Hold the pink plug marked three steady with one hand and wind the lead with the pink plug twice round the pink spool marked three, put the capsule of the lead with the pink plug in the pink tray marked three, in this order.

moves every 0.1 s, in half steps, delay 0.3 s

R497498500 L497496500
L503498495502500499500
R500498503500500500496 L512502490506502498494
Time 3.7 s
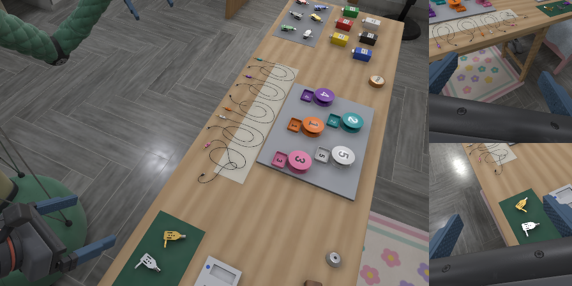C552 R450635307559555559574493433110e330685231 L456636485550541423414513451110e340701519

R502500506 L532508479512506498500
R505502512500500500494 L551512467519508497494
R509504516 L572520449525512495500
R511506522501500502492 L585526433530514493493
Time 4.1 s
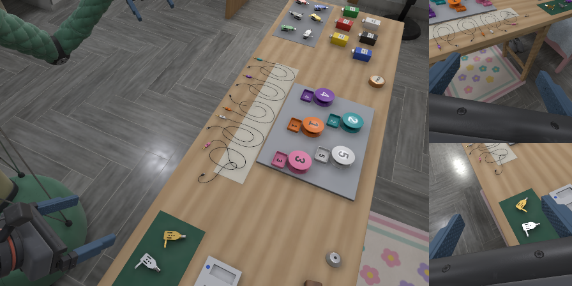C552 R450635307559555559574493433106e330685231 L458636483549542424413515452104e340701519

R513510528500500503500 L592528420533516493500
R516512534500500503491 L591528413535518494494
R518514540500500503500 L585528405535520494500
R519518544500498503490 L577528399533520496494
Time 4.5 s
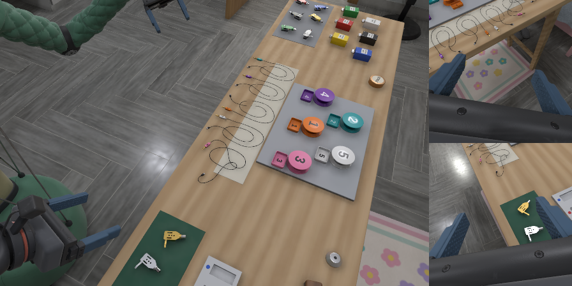C552 R452637311558555559574494433092e333685233 L474642472544554428410526464091e352693526

R519522547500498503500 L567526394531520497500
R519524547500500503500 L560522392530520495500
R516522544500500503490e528514536 L550520398527520495493e609418502
R513518537 L536516412521518498500e596434490
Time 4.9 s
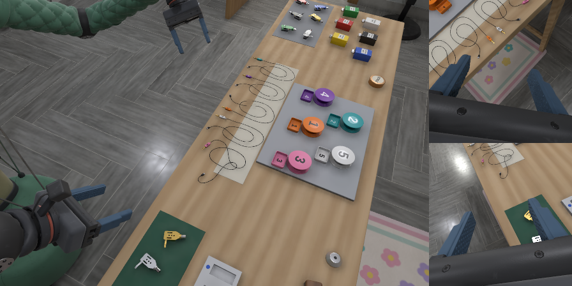C552 R457641320557557559575495434073e338686238 L491648452536569437407535485079e372678534

R510518533500500503500 L525512421520516499500e586428493
R509516529500500503490 L520510428517516499493e580420495
R508516528 L517510430517516499500e576458472
R506516526 L513512432516516500500e572528434
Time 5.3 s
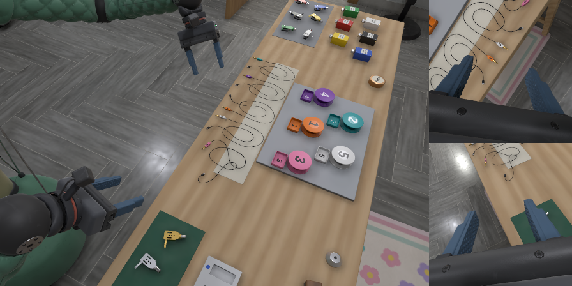C552 R461646328555558559575496434063e343688244 L501653432529579446407537504072e393661535

R508516525 L510512431514516501500e568576403
R508520528500500503492 L509514424517518501492e570578391
R507522530 L508514410520522502500e579546392
R508524535500500503493 L503516395524526503492e586522391
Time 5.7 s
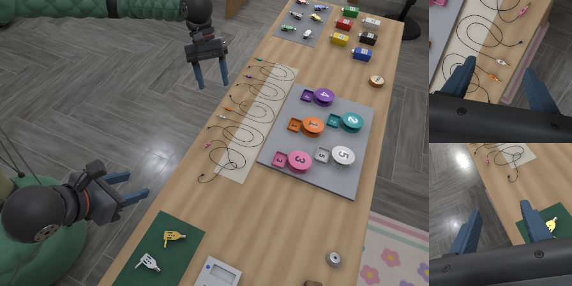C552 R463650334555559559575497434053e345690248 L505657418524585453409536519065e408653530

R508526535 L496518383528532505500
R507526533500498503496 L488522374531536505490
R506526529 L478522372531542508500
R505518525500500500497 L470520378530544511493
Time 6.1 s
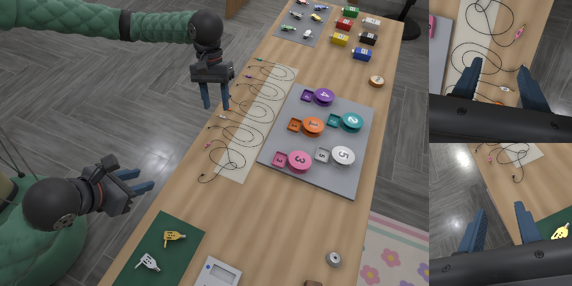C552 R466655341553560559575499434038e347692252 L506661399515592463413529539049e423663509

R502514521500500500500 L468516391527542514500e570474391
R501510517 L469512414523534512500e561450427
R500506513 L477504441515526508500e547450453
R498504507 L483502465508516506500e528470468
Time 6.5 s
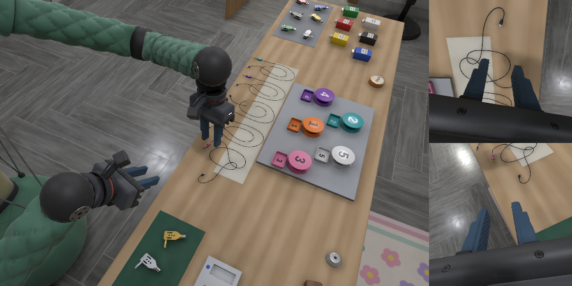C552 R467661347552561560575500434031e349694256 L502666374500598482428512568032e439664484

L490500482504508505500e514486480
L495498494501502502497
L497496500500500500497
L497496500500500500497
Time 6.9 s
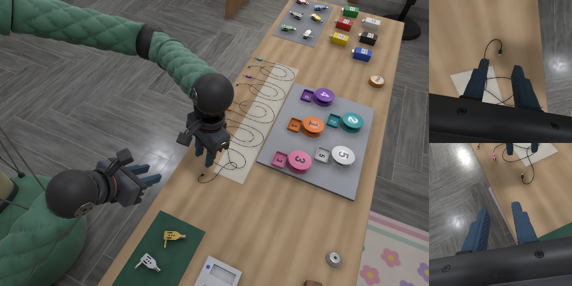C552 R468663349552561560576500434031e349695258 L498668363492599493439500580032e449655473

hold
hold
hold
hold
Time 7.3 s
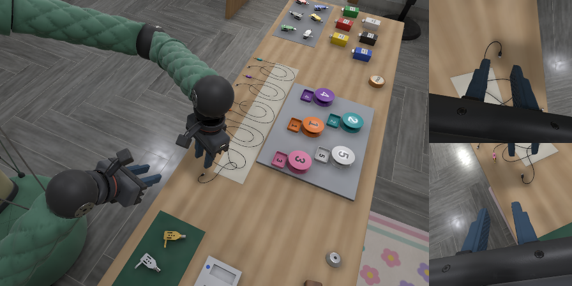C552 R468663349552561560576500434031e349695258 L498668362491599494440500580029e449654472

L497496500
R497494500 L496494501
hold
R496494498
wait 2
R497496500 L496504498499498498500e502498499
R496494501 L496516498499498498493e502492506
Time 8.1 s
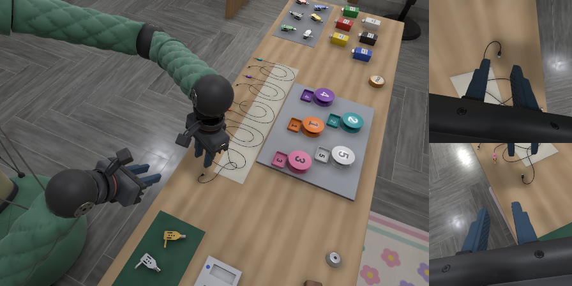C552 R468662349552561560576500435031e349695258 L497668362491599494440500580029e449654473

L497536500500496500500e505480512
L499552498500494500489e500488513
L497560497500492500500e494508505
L492560494e490524495
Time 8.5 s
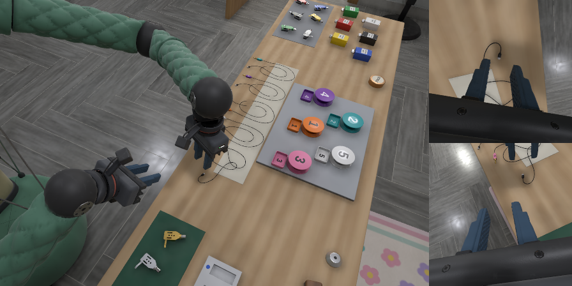C552 R467662349552561560576500435031e350695258 L497671362492599493439500579022e449653474

L491546492
R497496497 L493526495
L495508497
L496500498499498498482
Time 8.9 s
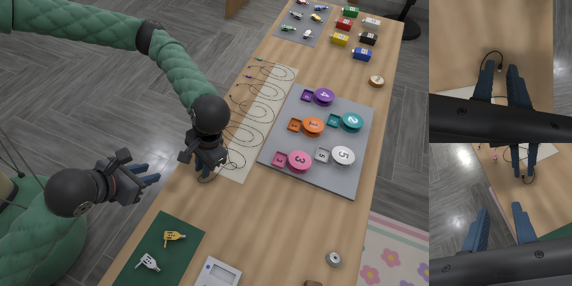C552 R467662349552561560576500435031e349695258 L497683362492599493436500577018e448653477

hold
L497498500500500500500
hold
hold
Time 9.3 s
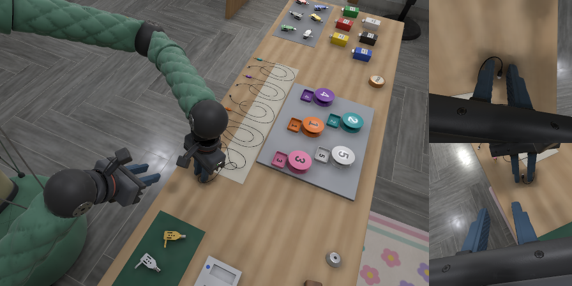C552 R467662349552561560576500435031e349694258 L496685361492599493435501576018e447654477

L499498498
L499496498
L499486498
L499474498
L500454500500506497500
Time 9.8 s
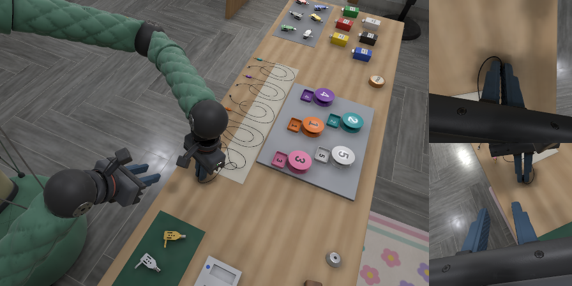C552 R467662349552561560576500435031e349694258 L496685361492599493436500576005e447654477

L501444502499518496500
L508452504499536493500
L515472506497554490500
L522482508497574487500
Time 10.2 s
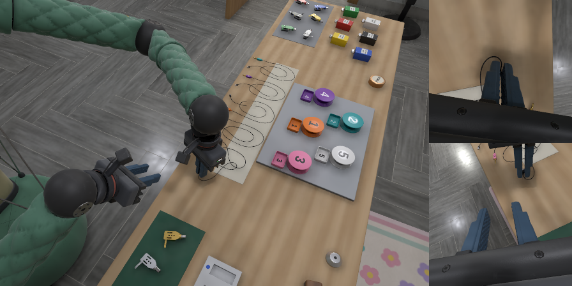C552 R467662349552561560576500435031e349694258 L497680361493600493438501578005e448653477

L528482508496588483500
L532484510497598481500e509468511
L536486512500604479500
L537486510502608477500
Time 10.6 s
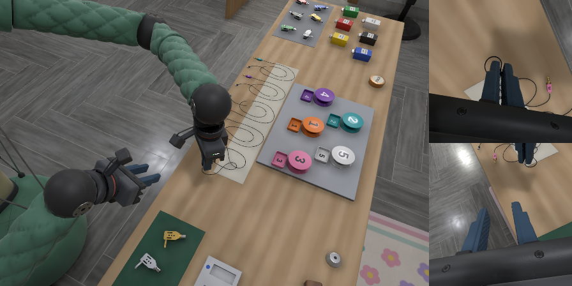C552 R467662349552561560576500435031e349694258 L501674362498600493476507597005e450648478

L537488510503608476500
L537490510506606476500
R498498501 L539492509509606477500
R501498504 L541494508512606477500e508474501
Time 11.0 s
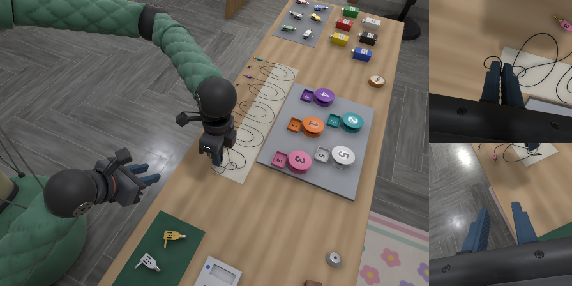C552 R467662349552561560576500435031e349695258 L508672364506599491549505587005e451641481

R506500510 L541494508513604476500e508474501
R515500521 L542494506516606476500e507476499
R524502532 L538498505519604476500e506482498
R535506544 L539498503521604475500e508482494
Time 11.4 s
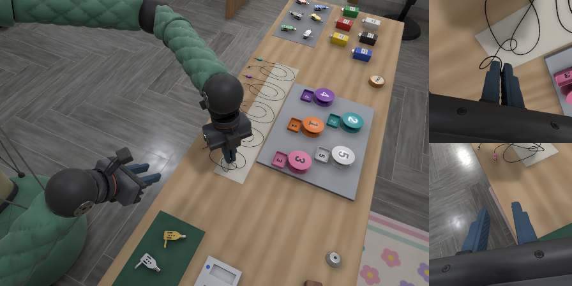C552 R468662349552561560576500435031e350695258 L517671366515598489595488529005e452636484

R542510553 L539500503522604473500e508484494
R551510567 L541500502526606472500
R555512571 L538502502529604473500
R552512568 L537502500529600473500
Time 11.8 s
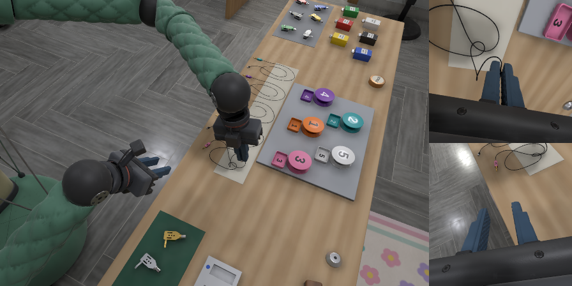C552 R474664357552561560576500435031e354694263 L526672367523596488586474456005e453630485

R546508561e542492559 L534504500531596474500
R535506551e534494553 L531504500529588475500
R526506541e526494543 L524504498526578478500
R516502525 L520504499523562481500
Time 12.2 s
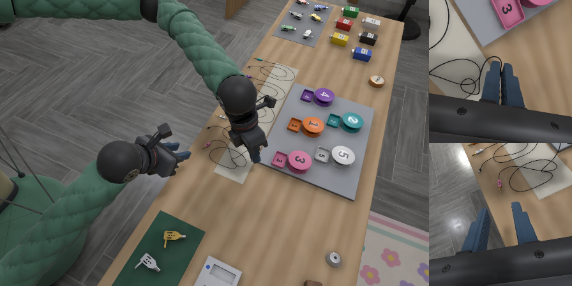C552 R486667371552561560576500435031e364692274 L534673368532594487528477407005e454626485

R510500515 L514500498518550485500
R504498505 L509500498514534491500
R500496503500500500500 L504498499508520494500
L502498499503508497500
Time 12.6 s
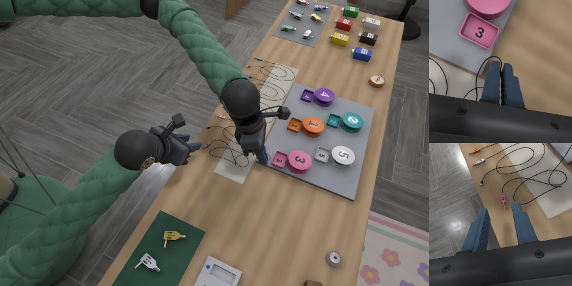C552 R491668378552561560576500435031e369691282 L540675368539591485476494403005e455624485

hold
hold
L496496498
hold
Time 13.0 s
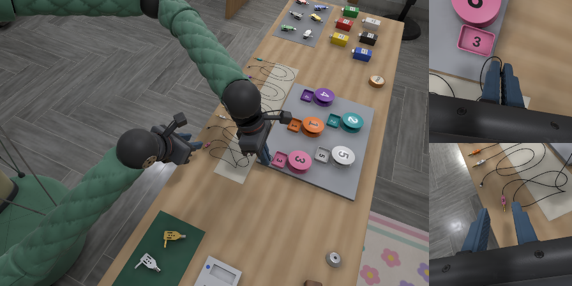C552 R492668379552561560576500435031e370691283 L541675368540590484464500407005e455623485

hold
hold
L497496497
hold
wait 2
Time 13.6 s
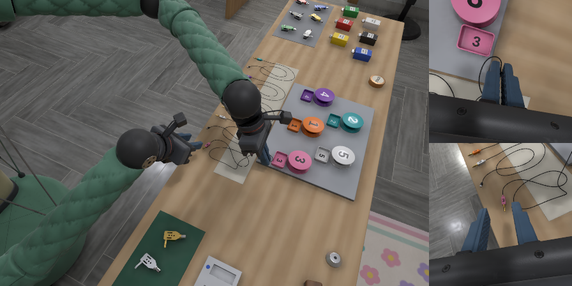C552 R492668379552561560576500435031e370691283 L541675367540590484464500407005e455623485

R504504505500502500497
R510512512500502500491
R522526529500504500500
R532538538500506500491 L497496500
R535548541500506500500 L497496500500502500500
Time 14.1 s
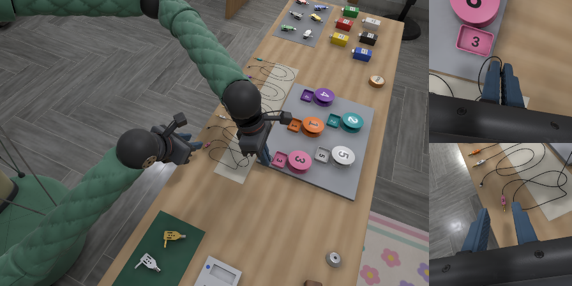C552 R492669379552561559575500434031e370691283 L541675367540590484464500407005e455623485

R531550537500506500500
R521542524
R509528511
R501512502
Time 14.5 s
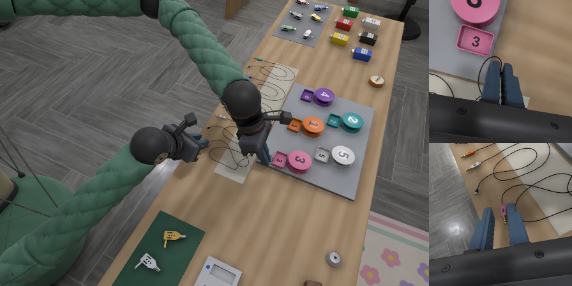C552 R498676386554562558573500432018e372692290 L541675367539590484463500407005e455623485

hold
hold
R499496498500500500481
hold
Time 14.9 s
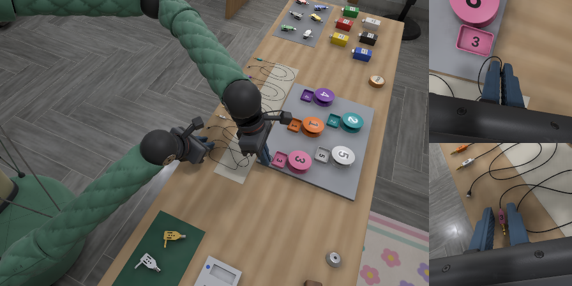C552 R502684390554562557572500431018e372693293 L541675367539591484463500407005e455623485

hold
hold
hold
R497496500
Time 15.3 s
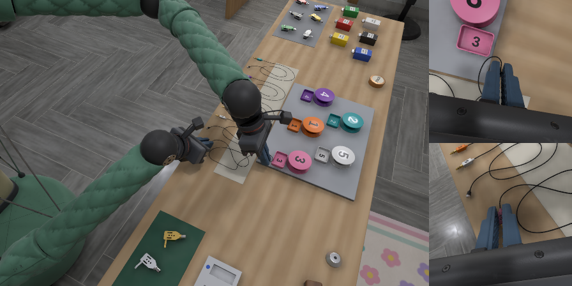C552 R502684390554562557572500431007e372693293 L541675367539591484463500407005e455623485

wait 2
L505494506
L516494516
L537496531
L555498543
L567498551e505498490
L567498548e507498486
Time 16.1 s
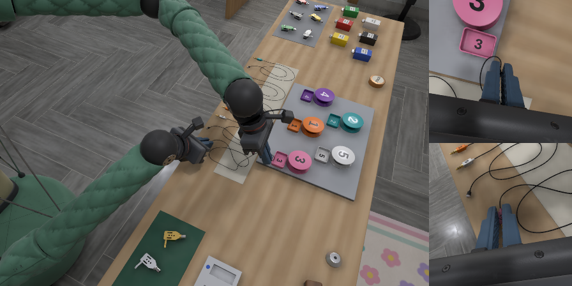C552 R502684390554562557572500431007e372693293 L543675369539591484463500407005e455623486

L569496538
L573496527
L575494508
L576496494
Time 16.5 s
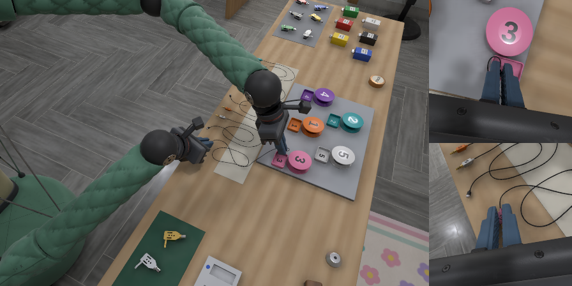C552 R502684390554562557572500431007e372693293 L555676378539591484463499407005e455621486

L575504471
L563514454
L541512428
L513502407e524506396
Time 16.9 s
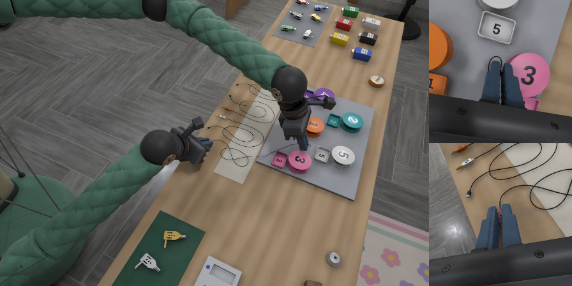C552 R502684390554562557572500431007e372693293 L572676381539591484463499407005e458622477

L485494392e519500408
L461490392e514506423
L435490398e506510448
L414488408
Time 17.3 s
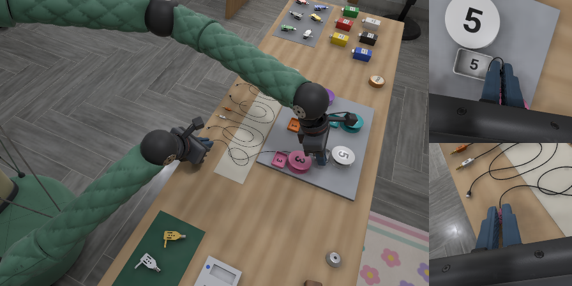C552 R502684390554562557572500431007e372693293 L581679368539591484463499407005e463623460

L387484431
L373482471
L373484523
L387486567
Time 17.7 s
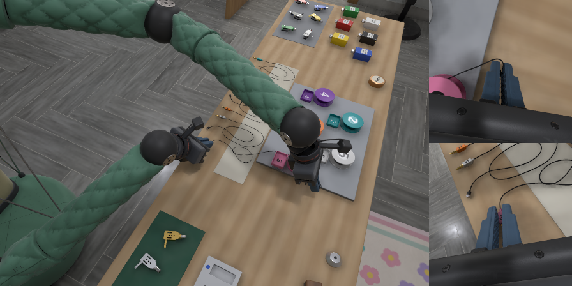C552 R502684390554562557572500431007e372693293 L569677347540590484463500407005e465622452

L417486607
L444488626e461490614
L473492641e455486614
L493494640e453488603
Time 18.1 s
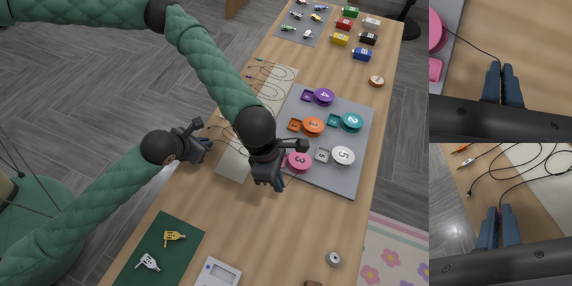C552 R502684390554562557572500431007e372693293 L545675349540590484463500407005e461623469

L519496641e456490587
R499496498 L542496630e465490564
L570498617
L592498600
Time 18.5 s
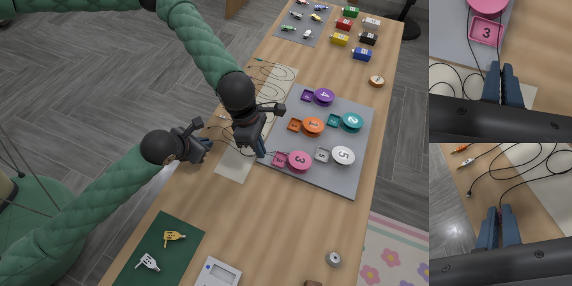C552 R502684390554562557572500431007e372693293 L538673376540590484463500407005e451620493

L613498575
L626496550
L630496508
L625494471e563512370
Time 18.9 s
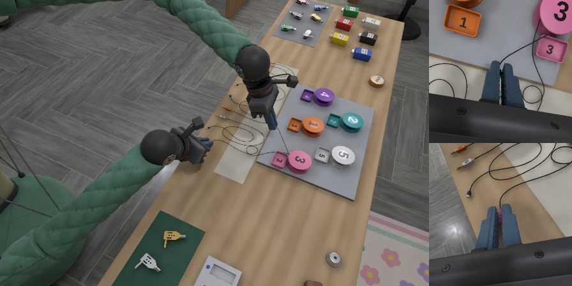C552 R502684390554562557572500431007e372693293 L552674400539591484463499407005e446618503

L601492425e565508351
L574488393e557506344
L540490364e547504351
R497496500 L509490362
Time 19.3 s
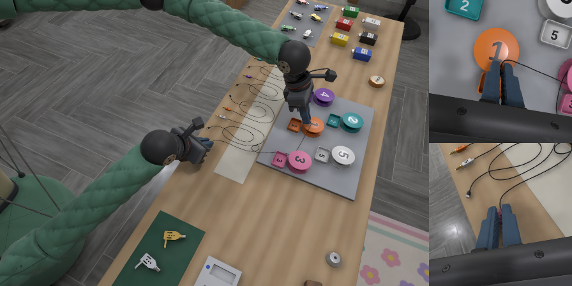C552 R502684390554562557572500431007e372693293 L578674404538591483463499407005e455619488

L479492361
R497496503 L457494372
L434498388
L420498402e504510468
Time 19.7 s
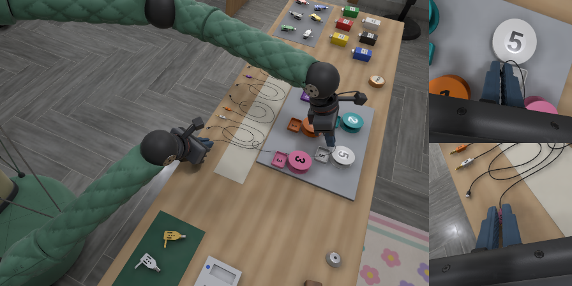C552 R502684390554562557572500431007e372693293 L589674380539591484463499407005e463619463

L416500438
R497496500 L417498463
L433502486
R499496498 L455500493
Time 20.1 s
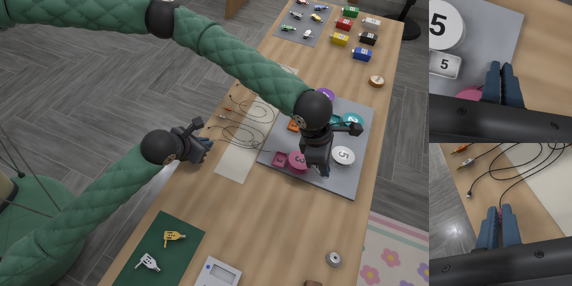C552 R502684390554562557572500431007e372693294 L577674356540590484463500407005e465620455

L479498500
hold
hold
R496496498
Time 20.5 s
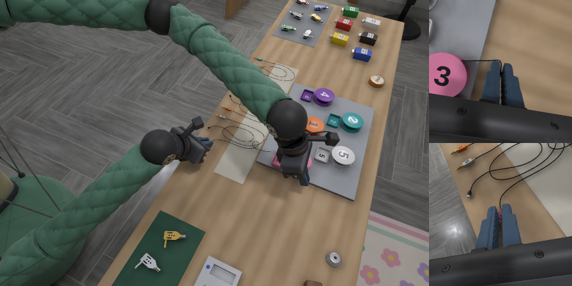C552 R502684390554562557572500431007e372693293 L564674351540590484463500407005e463621460

hold
hold
L499494498
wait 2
L498496501
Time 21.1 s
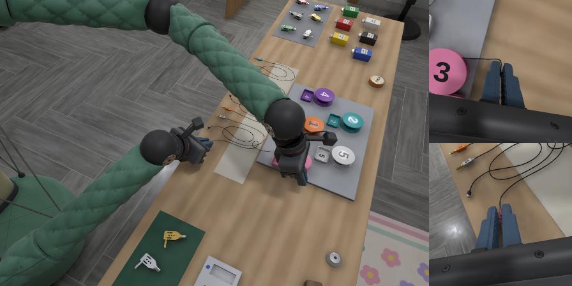C552 R502684390554562557572500431007e372693293 L563674352539591484463500407005e463621461

R498496501
hold
hold
hold
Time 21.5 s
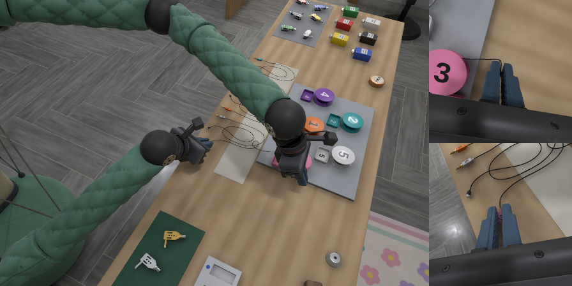C552 R502684389554562557572500431007e372693293 L563674352539591484463500407005e463621461

L486496502
L471496506501502502500
L453498522503506503500
L441500539501506504500
L448502565501506504500
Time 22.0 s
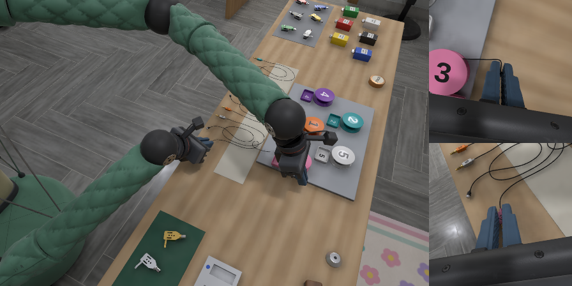C552 R502684390554562557572500431007e373693293 L563674352539591484463500407005e463621461

L463504583502506506500
L488506581502506506500e482500550
Re502502512 L501510570e486500536
L505516543501502502500
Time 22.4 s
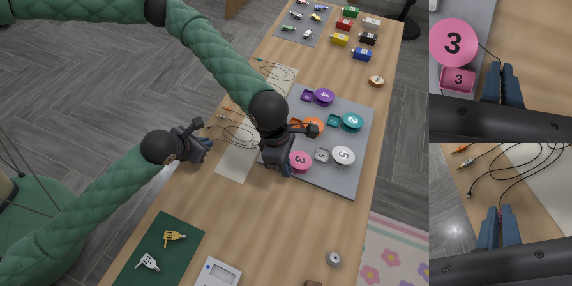C552 R502684390554562557572500431007e373693293 L553675360537591484459500409005e460621473

L503520519
R497496497 L500520503
L498514501
L497506500
